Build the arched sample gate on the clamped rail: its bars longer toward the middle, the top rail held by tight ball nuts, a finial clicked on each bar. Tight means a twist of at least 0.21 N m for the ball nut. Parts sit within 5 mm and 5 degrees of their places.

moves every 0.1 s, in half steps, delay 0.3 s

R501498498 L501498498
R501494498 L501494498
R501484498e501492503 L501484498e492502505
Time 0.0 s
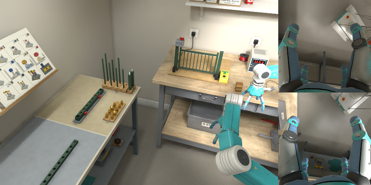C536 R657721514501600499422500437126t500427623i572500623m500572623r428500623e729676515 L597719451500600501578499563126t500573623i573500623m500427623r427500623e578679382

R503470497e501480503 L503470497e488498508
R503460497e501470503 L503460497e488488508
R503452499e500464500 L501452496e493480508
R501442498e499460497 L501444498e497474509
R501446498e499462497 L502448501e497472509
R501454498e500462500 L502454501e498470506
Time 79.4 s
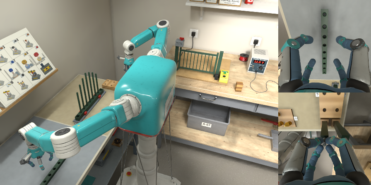C536 R478738633500600500592500540011t500487623i511500624m500512623r488500623e540662662 L370749436500600500409500458068t500541623i541500623m500459623r459500623e425670398

R502498501t500501499i497500498m500497498r503500498
Rt500507496i487500493m500488493r513500493
Rt500513491i478500486m500480486r522500486
R500494500t500517489i474500481m500475481r526500481
R501474498m500476482
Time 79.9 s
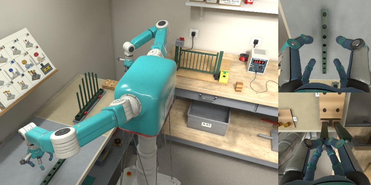C536 R478740633500600500591500540005t500490623i509500623m500508624r490500624e540662663 L370749436500600500409500458068t500541623i541500623m500459623r459500623e425670398

R501452498i475500482r525500482
R500440496
R493438491
R474454473
R453474453
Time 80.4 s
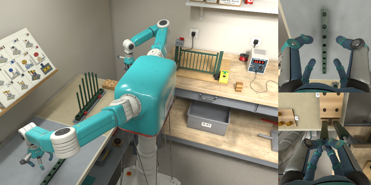C536 R477732633500600500591500540002t500492622i507500623m500507623r492500623e542660661 L370749436500600500409500458068t500541623i541500623m500459623r459500623e425670398

R438488437e393512518
R427494426e374510511
R424496423
R427498422
R426496423
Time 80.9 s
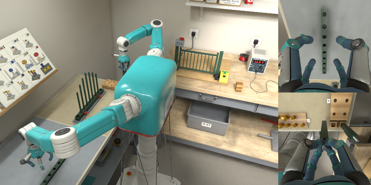C536 R466726622500600500591500540002t500492622i507500623m500507623r492500623e528662664 L370749437500600500409500458068t500541623i541500623m500459623r459500623e425670398

R424496423
R427496422
R427496422e396502447
R426496423e406500442
R426496423e413504436
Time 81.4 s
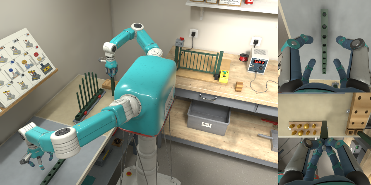C536 R444726599501600500591499540002t500492622i507500623m500507623r492500623e486666657 L370749436500600500409500458068t500541623i541500623m500459623r459500623e425670398

R427498422e419504430
R427496422e424506423
R426496423e433510422
R425498425e442508421
R428500429
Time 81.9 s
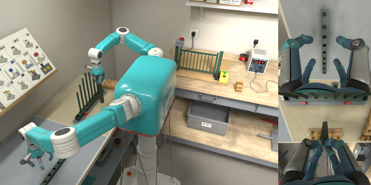C536 R425726580501600500591499540002t500492622i507500623m500507623r492500623e467666642 L370749436500600500409500458068t500541623i541500623m500459623r459500623e425670398

R429504433
R434508441
R443508451
R454508462
R464506472
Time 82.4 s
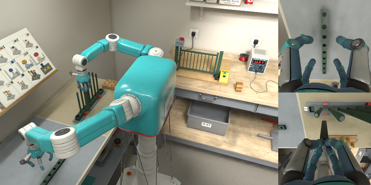C536 R405727561501600500591499541001t500492622i507500623m500507623r492500623e451669619 L370749436500600500409500458068t500541623i541500623m500459623r459500623e425670398

R473504479
R482500485
R492498493
hold
hold
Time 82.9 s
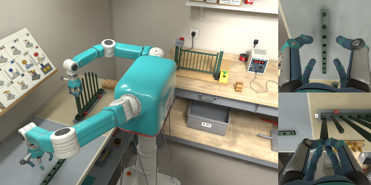C536 R394730552501600500591499540001t500492622i507500623m500507623r492500623e445672604 L370749436500600500409500458068t500541623i541500623m500459623r459500623e425670398

hold
R500496500
R496498500
R492498504
R492498504
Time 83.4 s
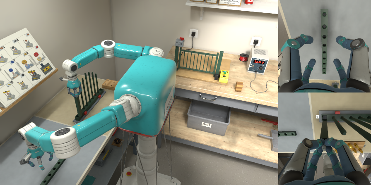C536 R393730552500600500591500540001t500492622i507500623m500507623r492500623e445673602 L370749436500600500409500458068t500541623i541500623m500459623r459500623e425670398

R494498504
R494500504
R492500504
R492498504
R494500504
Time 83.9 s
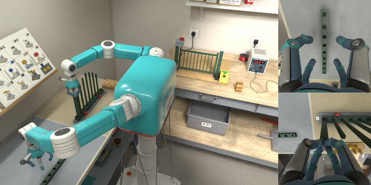C536 R391731553500600500591500540001t500492622i507500623m500507623r492500623e445673601 L370749436500600500409500458068t500541623i541500623m500459623r459500623e425670398

R497504503
R497506501
R501506498
R503506499
R502506501
